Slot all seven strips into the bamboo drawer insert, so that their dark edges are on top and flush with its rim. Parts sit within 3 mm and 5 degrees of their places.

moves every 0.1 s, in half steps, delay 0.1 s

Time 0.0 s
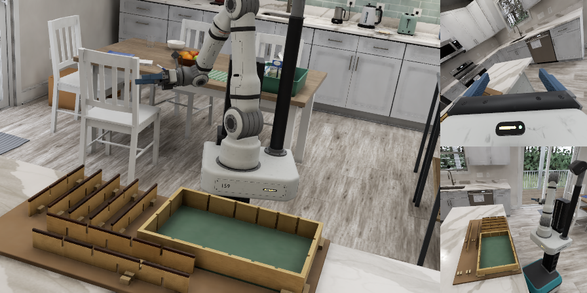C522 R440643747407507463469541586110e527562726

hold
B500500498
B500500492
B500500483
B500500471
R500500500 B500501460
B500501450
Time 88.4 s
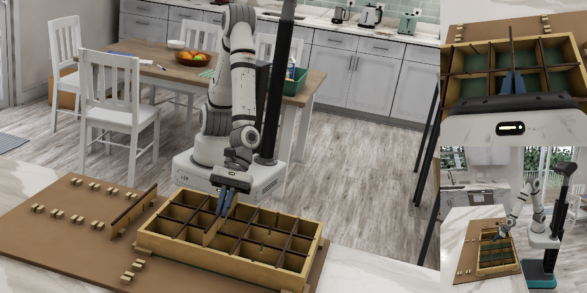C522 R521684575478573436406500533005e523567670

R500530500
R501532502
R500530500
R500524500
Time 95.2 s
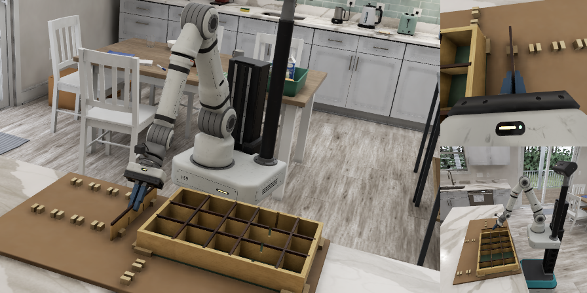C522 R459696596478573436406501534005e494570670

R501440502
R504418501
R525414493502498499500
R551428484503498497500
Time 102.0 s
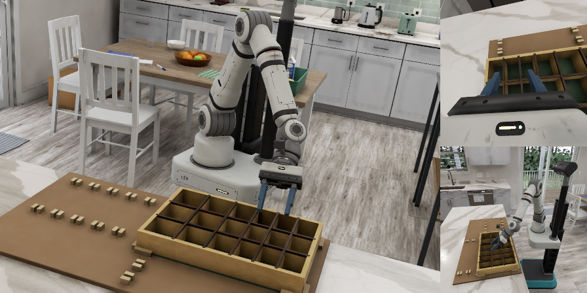C522 R554668560481567428406509533060e535570668

hold
R500500500
hold
hold
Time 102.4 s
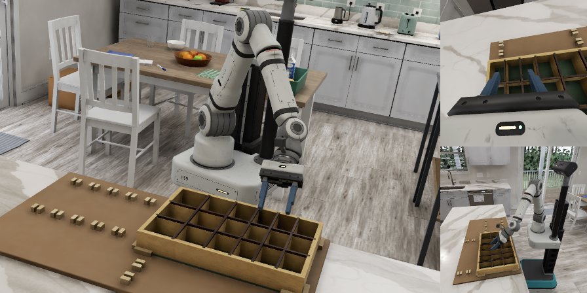C522 R554667559481566427406509533060e535569668

hold
hold
hold
hold
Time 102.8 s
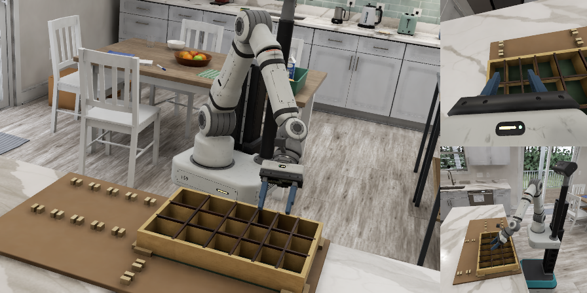C522 R554667559481566427406509533060e535569668

hold
hold
hold
hold
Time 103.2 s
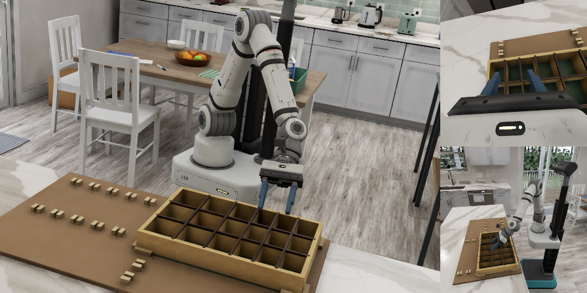C522 R554667559481566427406509533060e535569668

done
